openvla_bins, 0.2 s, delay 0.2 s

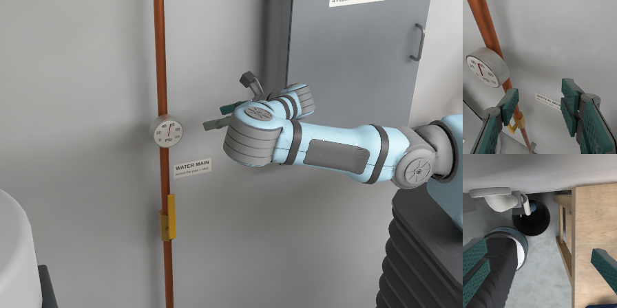R 745 -122 1904, -2 85 52, 96 -13 26, 120. L -26 -76 1527, -68 12 72, 64 -39 67, 55. Camera 2004, 2 -85 -52

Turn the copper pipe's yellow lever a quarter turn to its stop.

128 128 128 128 128 128 255 121 152 137 140 123 138 116
